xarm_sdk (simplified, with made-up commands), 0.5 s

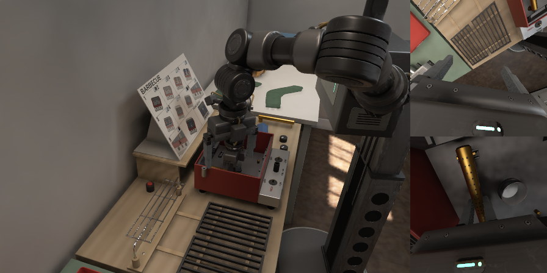R 441 92 70, 0 0 -100, -20 -98 0, 21. L 451 389 358, 0 0 -100, -87 -50 0, 110. Base. Camera 446 1085 859, 8 -84 -53, -99 -11 2
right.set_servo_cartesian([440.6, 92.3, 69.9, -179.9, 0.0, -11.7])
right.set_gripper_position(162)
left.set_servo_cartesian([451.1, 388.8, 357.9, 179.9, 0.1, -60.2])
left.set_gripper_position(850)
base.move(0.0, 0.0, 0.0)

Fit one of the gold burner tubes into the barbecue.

right.set_servo_cartesian([440.5, 91.2, 70.2, -180.0, -0.1, -11.7])
right.set_gripper_position(70)
left.set_servo_cartesian([450.7, 388.2, 358.5, 179.9, 0.1, -60.2])
base.move(-0.1, 0.0, 0.0)
